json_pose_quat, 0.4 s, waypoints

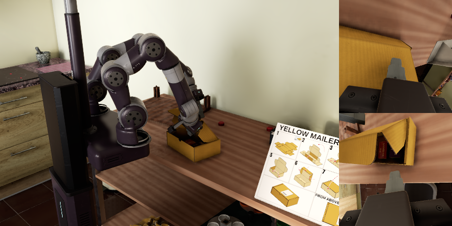R 353 -151 171, 41 52 -75, 24 -86 -46, 0. L 521 1 156, 4 -55 -83, 19 -81 55, 0. Base. Camera -522 -1378 845, 49 79 -36, 84 -54 -3
{"right": {"position": [0.353, -0.151, 0.171], "rotation": [0.262, -0.933, -0.062, -0.239], "gripper": 0.000}, "left": {"position": [0.521, 0.001, 0.156], "rotation": [0.288, 0.952, 0.099, -0.011], "gripper": 0.000}, "base": [0.000, 0.000, 0.000]}

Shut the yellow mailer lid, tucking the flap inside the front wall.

{"right": {"position": [0.328, -0.108, 0.184], "rotation": [0.266, -0.931, -0.071, -0.240]}, "left": {"position": [0.504, -0.011, 0.136], "rotation": [0.292, 0.951, 0.099, -0.008]}}
